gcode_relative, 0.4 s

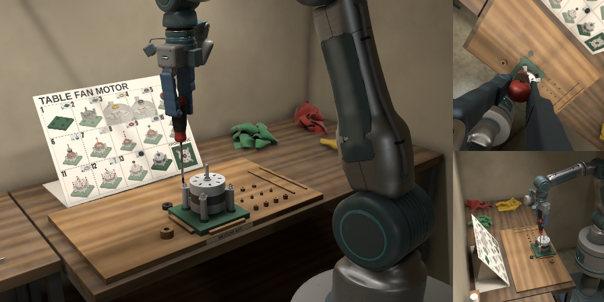R 526 85 273, 0 0 -100, 45 -90 0, 31. Base. Camera -441 611 579, 78 -51 -35, -56 -83 -2

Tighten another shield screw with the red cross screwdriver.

G91 G1 X2.1 Y1.8 Z8.6 A-0.1 B0.0 C12.1 S22.4
